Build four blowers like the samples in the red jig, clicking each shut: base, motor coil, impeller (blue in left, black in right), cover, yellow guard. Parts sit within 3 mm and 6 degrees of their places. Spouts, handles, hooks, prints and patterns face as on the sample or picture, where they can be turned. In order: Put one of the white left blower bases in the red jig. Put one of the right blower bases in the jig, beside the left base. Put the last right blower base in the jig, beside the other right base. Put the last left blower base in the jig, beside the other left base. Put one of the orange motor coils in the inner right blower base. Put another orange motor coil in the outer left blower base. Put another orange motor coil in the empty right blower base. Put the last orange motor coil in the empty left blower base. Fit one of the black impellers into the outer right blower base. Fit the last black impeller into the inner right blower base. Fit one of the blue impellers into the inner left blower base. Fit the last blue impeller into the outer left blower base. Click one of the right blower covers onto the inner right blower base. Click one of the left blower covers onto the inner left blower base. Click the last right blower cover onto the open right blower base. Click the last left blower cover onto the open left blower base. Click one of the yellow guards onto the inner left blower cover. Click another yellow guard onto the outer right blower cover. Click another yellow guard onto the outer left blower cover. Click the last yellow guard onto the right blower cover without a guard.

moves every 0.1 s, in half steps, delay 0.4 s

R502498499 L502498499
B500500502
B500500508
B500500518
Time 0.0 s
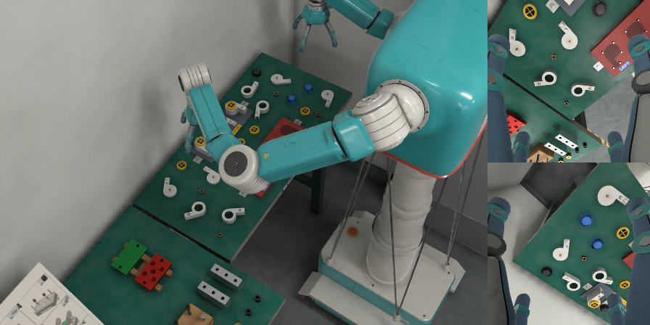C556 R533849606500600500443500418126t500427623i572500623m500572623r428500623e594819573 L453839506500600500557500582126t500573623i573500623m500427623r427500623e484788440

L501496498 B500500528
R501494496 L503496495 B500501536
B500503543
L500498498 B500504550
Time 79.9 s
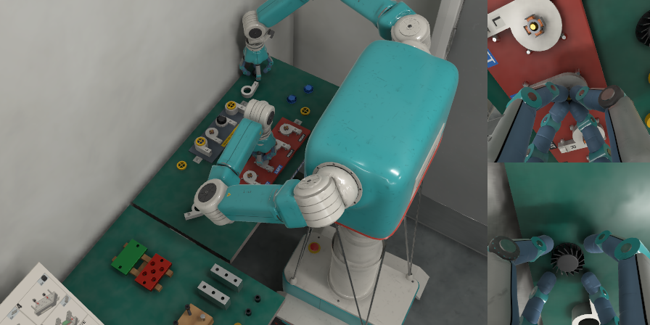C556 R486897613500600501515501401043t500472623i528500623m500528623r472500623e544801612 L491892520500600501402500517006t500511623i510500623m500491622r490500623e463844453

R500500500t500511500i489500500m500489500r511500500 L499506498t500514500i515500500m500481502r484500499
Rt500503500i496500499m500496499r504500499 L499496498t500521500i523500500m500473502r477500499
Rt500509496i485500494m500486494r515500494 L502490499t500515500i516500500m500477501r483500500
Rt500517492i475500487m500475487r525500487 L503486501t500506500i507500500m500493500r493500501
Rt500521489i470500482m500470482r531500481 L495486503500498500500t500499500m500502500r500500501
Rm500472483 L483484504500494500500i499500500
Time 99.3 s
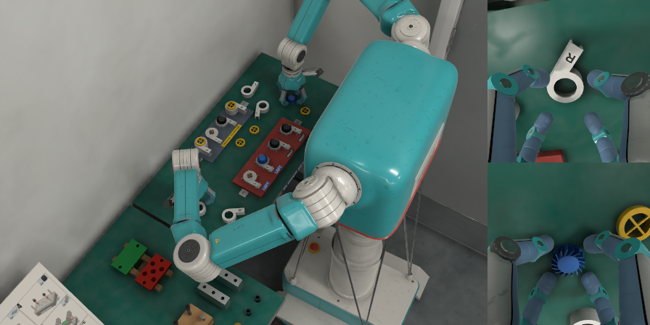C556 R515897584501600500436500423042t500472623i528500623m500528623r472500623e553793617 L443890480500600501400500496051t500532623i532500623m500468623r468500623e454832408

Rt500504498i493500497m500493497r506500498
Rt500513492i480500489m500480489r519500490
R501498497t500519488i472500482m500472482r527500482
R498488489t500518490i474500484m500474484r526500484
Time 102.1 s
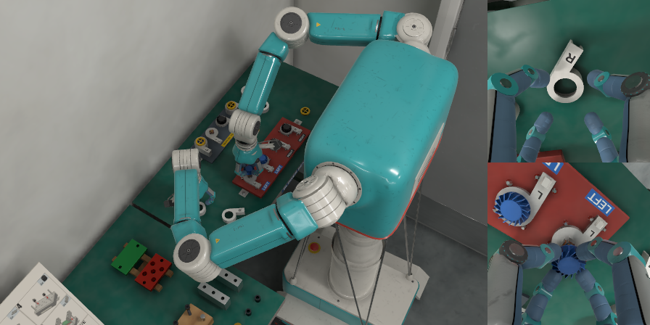C556 R480885506501600500433501425024t500481621i519500621m500519621r481500621e514799561 L443890480501600501400501496051t500532623i532500623m500468623r468500623e454832408

R500514500 L505514497498498501500
R502518499 L505516497
R503518501 L504518499
R502514499 L502518499
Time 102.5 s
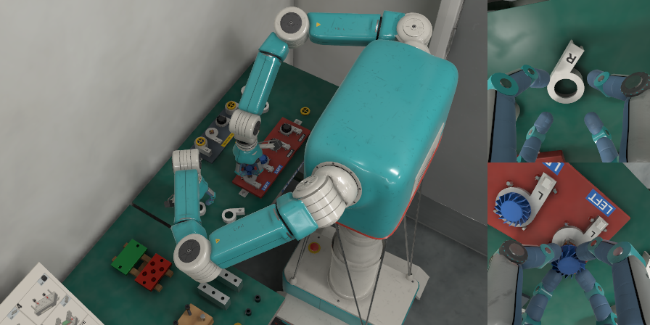C556 R480885507500600500433500425024t500481621i519500621m500519621r481500621e514799561 L443891480500600501400500496051t500532623i532500623m500468623r468500623e454832408

R502512499 L502512499
R502510499 L502506499
hold
R502500499
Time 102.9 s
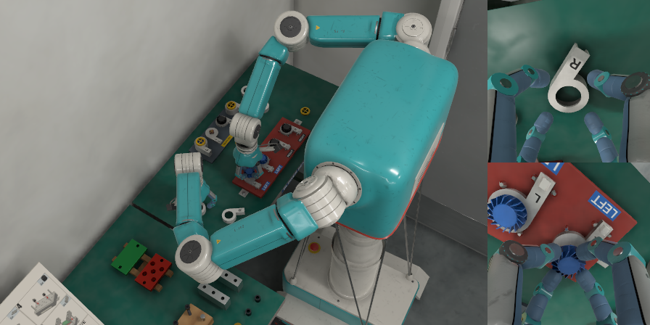C556 R480890507501600500433500425024t500481621i519500621m500519621r481500621e514802560 L444896480500600500400500495051t500532623i532500623m500468623r468500623e455835408

hold
hold
R501502502
R501508502
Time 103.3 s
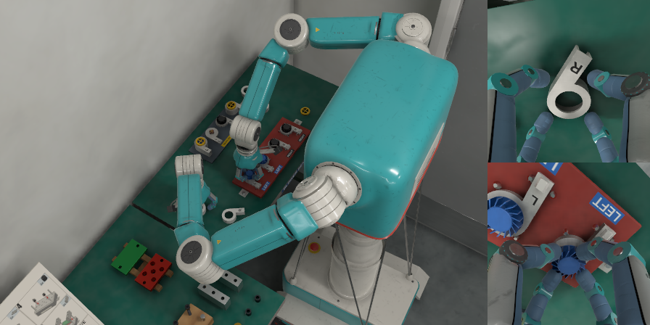C556 R480892507500600500434500425024t500481621i519500621m500519621r481500621e514804560 L444897480500600500400500495051t500532623i532500623m500468623r468500623e456835408

R502514499
R503520501
R503526501
R503530501
hold
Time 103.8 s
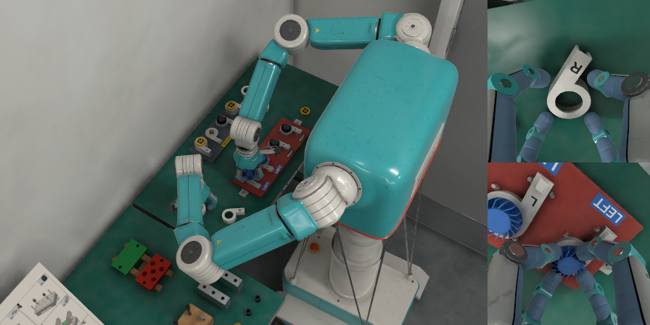C556 R480893507500600500433500425024t500481621i519500621m500519621r481500621e514804560 L444897480500600500400500495051t500532623i532500623m500468623r468500623e456835408

hold
R503516501t500509496i487500494m500487494r513500494 L497500499t500492500i492500500m500509500r508500500
R503504501t500500501i499500500m500499500r501500500 L497502499t500498500i497500500m500504499r503500500
R503498501t500499500i501500500m500501500r499500500 Lt500490497i486500496m500515495r514500496
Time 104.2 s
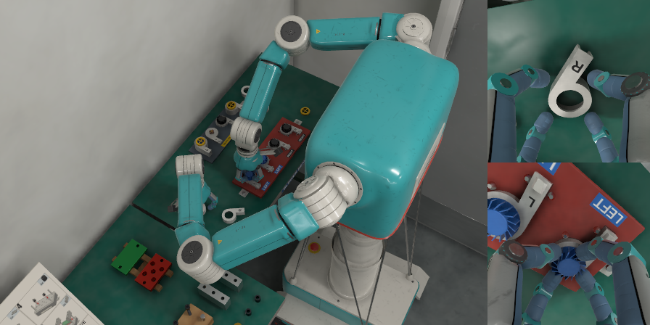C556 R480893507500600500433500425024t500481621i518500620m500518620r481500620e514805560 L444896480500600500400500495051t500532623i532500623m500468623r468500623e456835408

R503496501t500498500i502500500m500502500r498500500 Lt500495500i496500500m500505500r505500500
R502494499t500497499i503500500m500503500r497500500 Lt500500501i501500501m500499501r499500501
R500494500t500492500i508500501m500508501r492500501 Lt500493497i489500496m500510496r511500496
R499490503500498500500t500491501i509500501m500509501r491500501 Lt500484492i476500488m500523488r524500488
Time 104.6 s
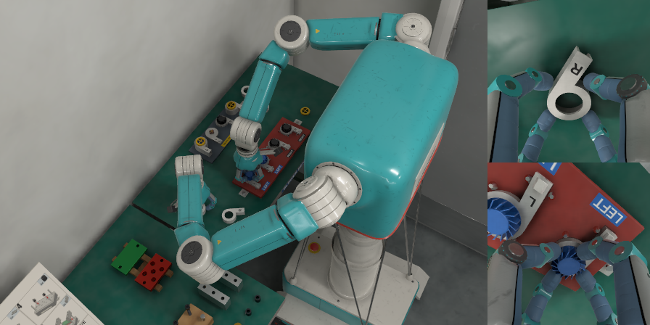C556 R480893507500600500433500425027t500480622i520500621m500520621r480500621e514805560 L444897480500600500400500495039t500527623i526500622m500475622r474500622e456835408

R501482509t500492502i508500502m500508502r492500502 L503496501500502500500t500479489i470500483m500529483r530500483
R501470528500494500500 L505488504500508500500i472500485m500527485r528500485
R500462550500488500500i503500501m500503501r497500501e507464543 L511478509500518500500
R498468578500482500500t500499500 L521460517500536500500
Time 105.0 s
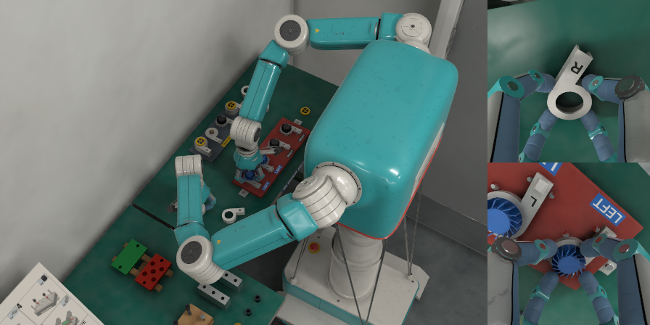C556 R480892507501600500434501425038t500474621i525500621m500525621r475500621e514805560 L444897480500600500400500495036t500525623i525500622m500476622r475500622e456835408

R498480599500476500500 L529446526500554500500
R498490614500472500500i501500500 L535448535500572500500
R498494621500472500500 L544460541500584500500
R498498624500472500500e540492579 L546474541500588500500
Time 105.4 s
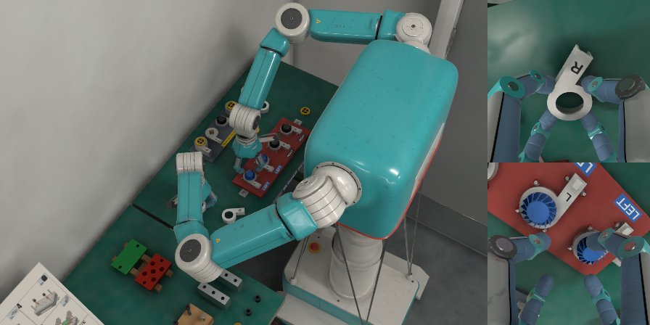C556 R480886515500600500439500421050t500468623i531500623m500531623r469500623e515800566 L445894481500600500400500506034t500525622i524500622m500477621r476500622e455834409

R498498624500470500500e540492567 L546488541500588500500
R498498624503470501500 L545494542500590500500
R497498622501470502500 L545496542500590500500
R496500622500470500500 L545498542500588500500
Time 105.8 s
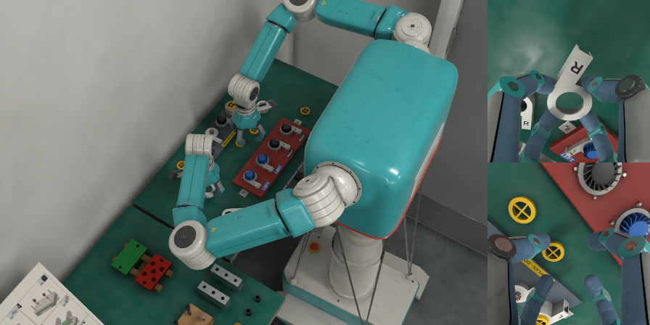C556 R479885544500600500459500409051t500468623i532500623m500532623r468500623e524796589 L454884490500600500424500565034t500525622i524500622m500477621r476500622e451829417

R498504621502472499500 L545498542500588500500
R499512604502476499500 L545498542502588499500
R498520585501480502500e520518520 L546498541502590499500
R498518559501484502500 L546498541501590502500
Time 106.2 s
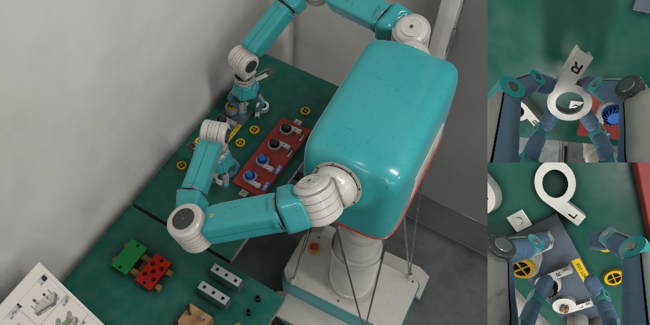C556 R479885568500600500478500403051t500468623i532500623m500532623r468500623e531796599 L463884498500600500474500597034t500525622i524500622m500477621r476500622e450828425

R500512533500490500500 L545498542501590502500
R502504513 L545498542500590500500
R501498504 L545496542500590500500
L546496541500588500500
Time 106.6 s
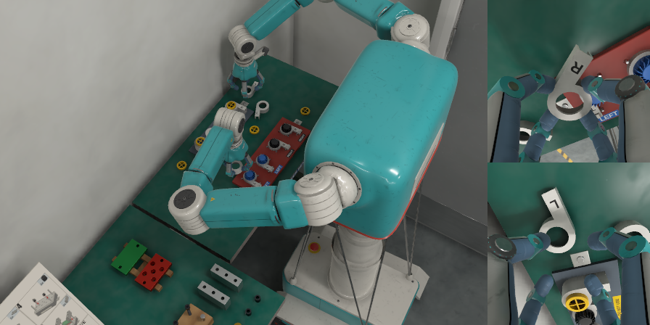C556 R478888589500600500494500400051t500468623i532500623m500532623r468500623e538800607 L473884508501600500540500591034t500525622i524500622m500477621r476500622e450826437

L546496541500588500500
L545496542502590499500
L545498542502590499500
L545498540500590500500
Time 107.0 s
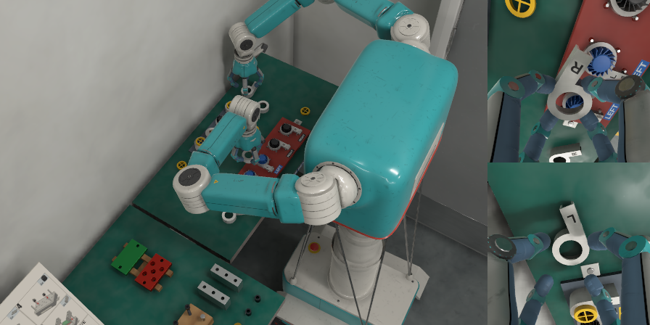C556 R478889593501600500497500400051t500468623i532500623m500532623r468500623e539802608 L482884517500600500589500545034t500525622i524500622m500477621r476500622e452823450

L545496540501586502500
L538496535501576502500
L531498530500562500500
L522498519500544500500
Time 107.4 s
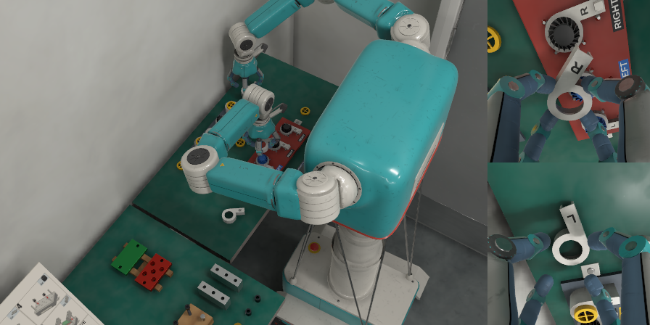C556 R478890593501600500497500400051t500468623i532500623m500532623r468500623e539802608 L492884526501600500598499479034t500525622i524500622m500477621r476500622e456820462

L514496510500526500500
L508496504502512499500
L503498501
L502498499500500500500
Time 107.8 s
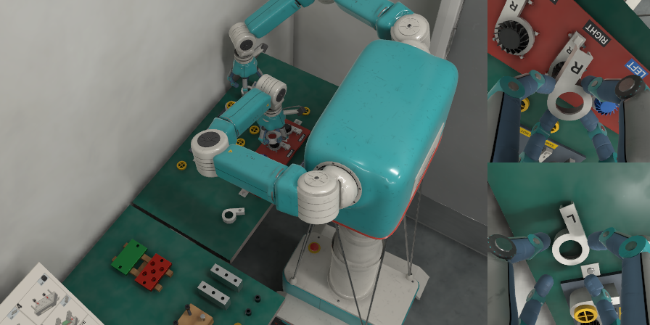C556 R478890593501600500497500400051t500468623i532500623m500532623r468500623e539802608 L500884534500600499574500432034t500525622i524500622m500477621r476500622e461818473

hold
L502498499i472501485m501526486r527501485
L501502497
L501506497500502500500
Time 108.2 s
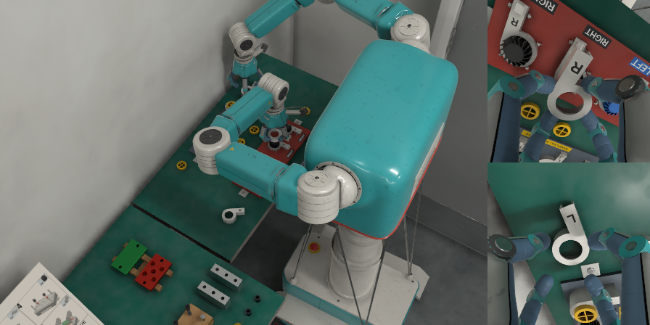C556 R478889592501600500497500400051t500468623i532500623m500532623r468500623e539802608 L501884535500600500568500426034t500525622i524500622m500477621r476500622e462817475

L501512497
L501518497
L502518499
R502498499 L500516500
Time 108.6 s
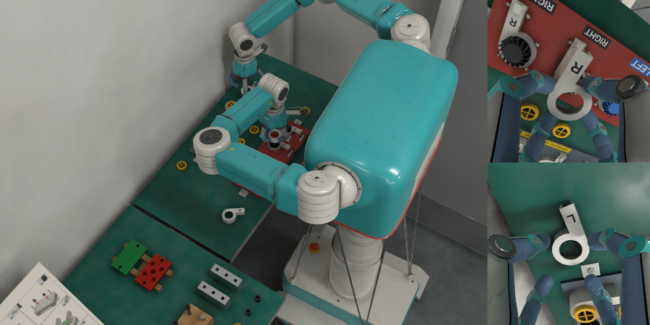C556 R478889592501600500497500400051t500468623i532500623m500532623r468500623e539802608 L501885535500600500567500426034t500525622i524500622m500477621r476500622e462818474

R503502498 L500514500
R503508498 L502512499
R503514498500498500500 L503510498
R503516498 L502510499
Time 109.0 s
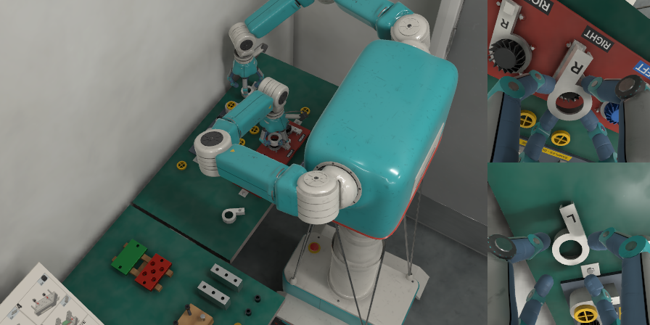C556 R478890593501600500497500400051t500468623i532500623m500532623r468500623e539802608 L501889535500600500567499426034t500525622i524500622m500477621r476500622e463820474

R501518497 L502510499
R501518497 L502510499
R502512499 L502512499e503516498
R501504502 L501518497
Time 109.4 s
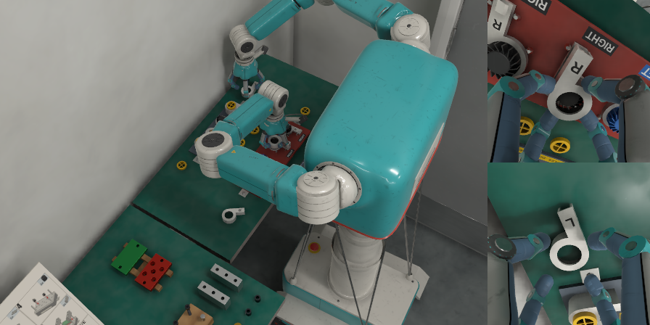C556 R478892592501600500498500400051t500468623i532500623m500532623r468500623e539803608 L501892534500600500567499426034t500525622i524500622m500477621r476500622e463821474

R500500500 L501522497
L501524497498502501500
hold
hold
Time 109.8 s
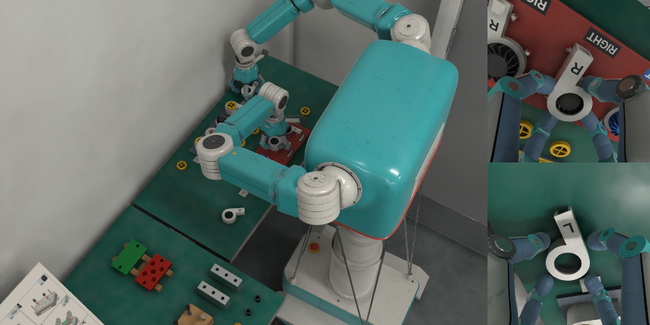C556 R479896592501600500498500400051t500468623i532500623m500532623r468500623e539806607 L501893535500600500567500426034t500525622i524500621m500477621r476500621e464823474

hold
hold
R501500502t500508500i492500500m500492500r508500500 L501512497t500490496i485500494m500514494r515500494
Rt500502499i497500499m500497499r503500499 L501504497t500501500i499500500m500501500r501500500
R501500502t500509497i486500496m500486496r514500496 L501498497t500501500i501500500m500499500r499500500
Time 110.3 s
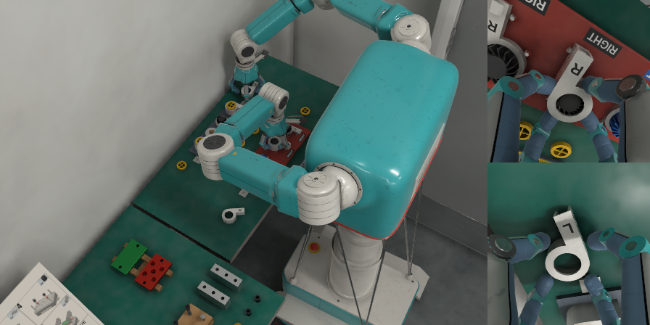C556 R478896592501600500498500400051t500468623i532500623m500532623r468500623e538806607 L501893535500600500566500425034t500525622i524500621m500477621r476500621e464823474

Rt500504500i496500500m500496500r504500500 L502494499t500502500i502500500m500498500r498500500
Rt500502501i502500501r497500501 L502494499t500503500i502500500m500498500r498500500
Rt500504499i491500497m500492498r509500497 Lt500502500r498500500
Rt500513494i478500490m500479490r522500490 L502490499m500499500
